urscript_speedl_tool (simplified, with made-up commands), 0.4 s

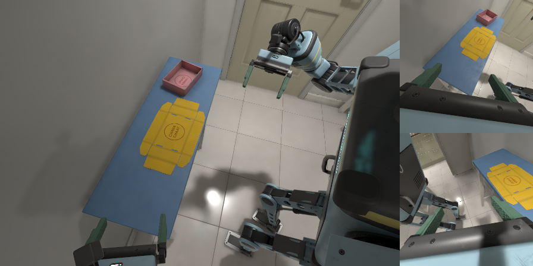R 245 460 466, -34 53 -78, -91 4 42, 110. L -108 440 44, -7 64 77, 100 2 7, 110. Base. Camera 635, 6 85 52, 100 -7 0

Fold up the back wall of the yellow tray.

right: speedl(in_tool([0.000, 0.000, 0.000, 0.00, 0.00, 0.00]), a=5)
right: rq_move(0)
left: speedl(in_tool([0.000, 0.000, 0.000, 0.00, 0.00, 0.00]), a=5)
left: rq_move(0)
set_base([0.093, 0.008, 0.094])
